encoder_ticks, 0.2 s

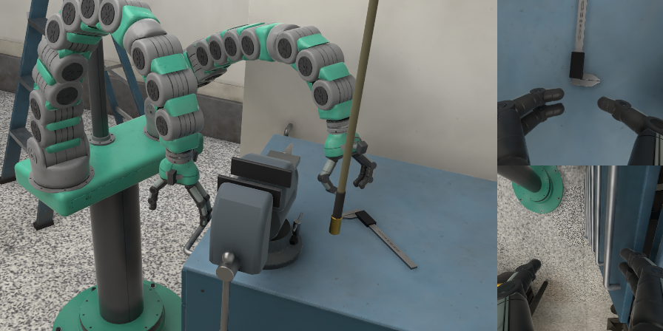R joints 9 6 -9 23 18 24 -32, 560 -218 101, 0 0 -100, 93 38 0, 118, tips 0 -68 145, 12 67 147, -12 67 147. L joints -6 18 -4 6 2 28 80, 842 65 168, 36 -4 -93, -37 -93 -10, 44, tips 0 32 131, 12 -29 130, -12 -29 130. Camera 1395 -988 917, -54 66 -52, 75 66 6
2155,2117,1947,2307,2250,2317,1684,118,0,-68,145,12,67,147,-12,67,147,1985,2249,2007,2112,2075,2363,2955,44,0,32,131,12,-29,130,-12,-29,130

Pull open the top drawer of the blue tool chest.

2154,2116,1948,2307,2250,2317,1683,118,0,-68,145,12,67,146,-12,67,146,1988,2281,2005,2078,2065,2362,2939,40,0,34,136,12,-26,130,-12,-26,130
